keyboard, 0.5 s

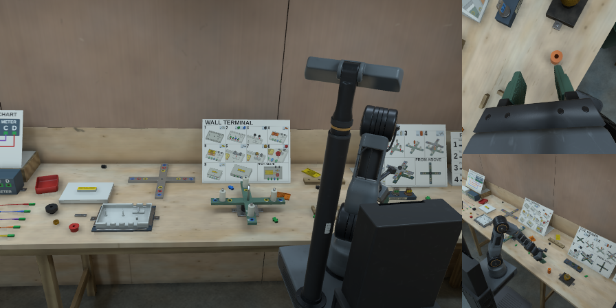R 618 856 1343, 49 76 42, 64 1 -77, 52. Base. Camera 978, 2 45 89, 100 -4 0

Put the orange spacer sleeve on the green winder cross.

> d35 f33 s18 e5
